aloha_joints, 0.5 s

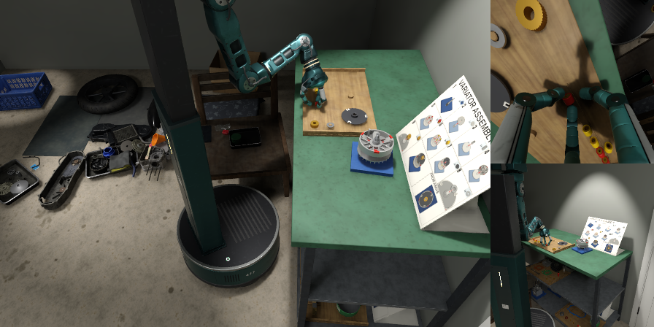R joints -5 6 103 -45 -101 -99, 433 -57 31, 9 -6 -99, -5 100 -6, 28, tips 0 -23 152, 19 11 152, -19 11 153. Torso joints 763. Base. Camera -290 -1075 964, 25 65 -72, 91 -42 -6
[-0.080, 0.109, 1.802, -0.780, -1.769, -1.734, 0.19, 0.000, -0.023, 0.152, 0.019, 0.011, 0.152, -0.019, 0.011, 0.153, 0.763, 0.000, 0.000, 0.000]

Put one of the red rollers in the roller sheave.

[-0.080, 0.109, 1.802, -0.780, -1.769, -1.734, 0.08, 0.000, -0.012, 0.152, 0.030, 0.017, 0.152, -0.008, 0.005, 0.151, 0.763, 0.000, 0.000, 0.000]
